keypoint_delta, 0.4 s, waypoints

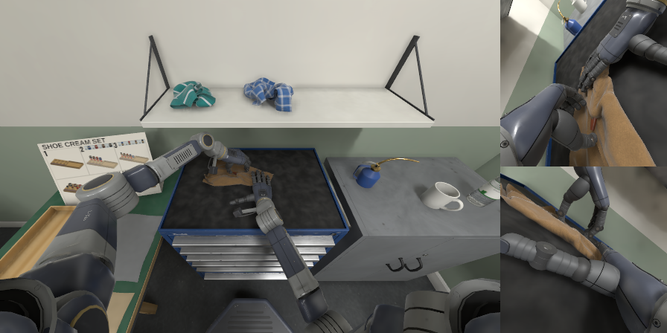R 25 637 440, -9 89 44, -3 -44 90, 96, tips 122 2 33, 27 144 95, 4 153 102, -18 145 98, -40 123 85. L -55 568 526, 1 98 21, -99 5 -16, 56, tips 15 -11 124, 21 -83 125, 4 -82 126, -12 -83 122, -28 -85 109. Base. Head 0 46. Camera 1549, 0 72 70, 100 0 0

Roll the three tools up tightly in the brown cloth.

R500475501501499499499501499t500498499i501498502m500500501r500500500 L493491492508500516515489518t500500500i500500500m500500500r500500500 B500500500
